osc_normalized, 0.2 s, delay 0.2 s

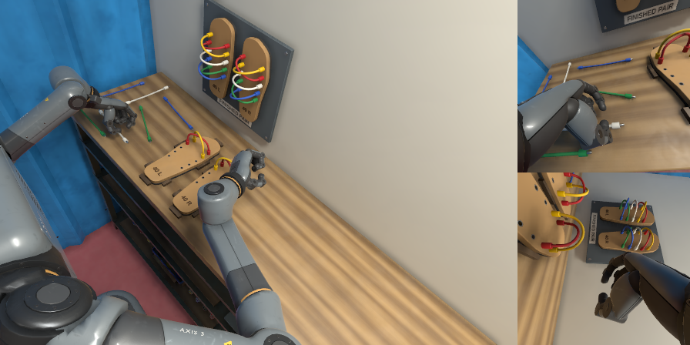R 614 -70 138, 84 -23 -50, 42 85 31, 8, tips 17 29 108, 25 64 109, 6 44 75, -13 40 67. L 417 375 30, 1 -35 -94, -92 -36 12, 8, tips 17 -29 108, 25 -64 109, 6 -44 75, -13 -40 67. Base. Camera 166 -424 779, 51 42 -75, 75 -65 15

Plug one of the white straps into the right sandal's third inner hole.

[0.000, 0.000, 0.000, 0.000, 0.000, 0.000, 0.82, 0.000, 0.000, 0.000, 0.000, 0.000, 0.000, 0.000, 0.000, 0.000, 0.000, 0.000, 0.000, 0.000, -0.001, -0.007, 0.000, 0.000, 0.000, 0.83, 0.000, 0.000, 0.000, 0.000, 0.000, 0.000, 0.000, 0.000, 0.000, 0.000, 0.000, 0.000, 0.000, 0.000, 0.000]
